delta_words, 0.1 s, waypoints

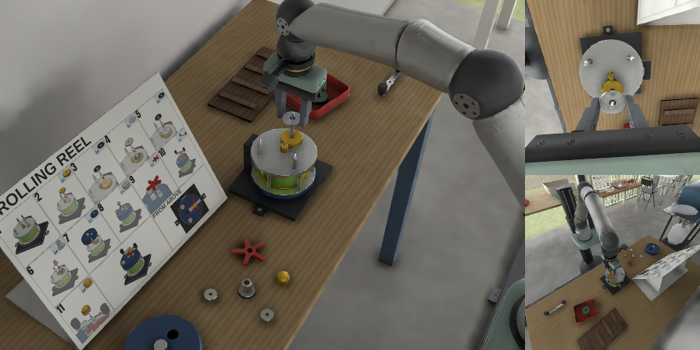R 64 890 980, 0 100 0, -86 0 50, 40. Camera 1056, 0 74 68, 100 -1 0

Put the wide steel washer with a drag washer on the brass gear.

R down 25 tipaway 0 close 10
